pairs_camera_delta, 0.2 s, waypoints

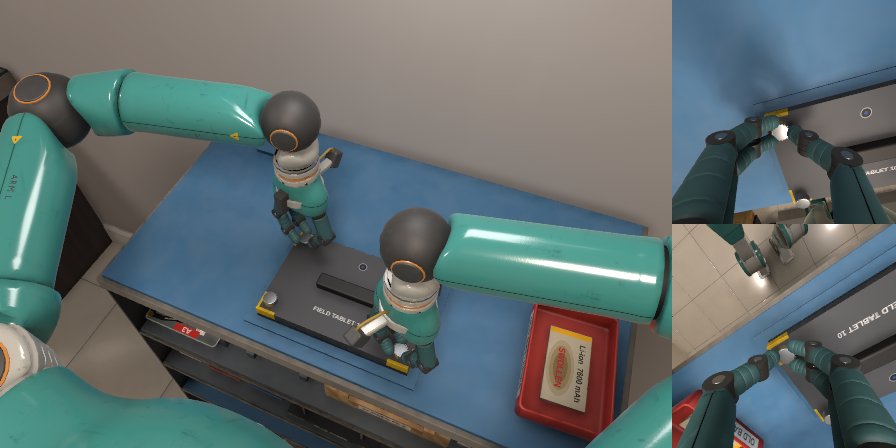R 86 165 686, 4 62 79, -58 -63 52, 8, tips 0 -13 144, 12 12 147, -12 13 146. L -44 20 805, 4 60 80, 74 52 -43, 8, tips 0 12 145, 12 -13 146, -12 -14 146. Base. Camera 700, -4 -61 -79

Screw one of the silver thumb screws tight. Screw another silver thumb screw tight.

R: position x=-1 y=+0 z=+0 rotation rx=+1.5 ry=+17.5 rz=+22.4 grip=-8 thumb thumb_x=+0 thumb_y=+13 thumb_z=-6 index index_x=+0 index_y=-11 index_z=-5 middle middle_x=+0 middle_y=-12 middle_z=-5 | L: position x=-2 y=+0 z=+0 rotation rx=+1.2 ry=+17.1 rz=+22.8 grip=-8 thumb thumb_x=+0 thumb_y=-16 thumb_z=-8 index index_x=+0 index_y=+13 index_z=-5 middle middle_x=+0 middle_y=+10 middle_z=-4 | base forward=+0 left=+0 turn_left=+0.0
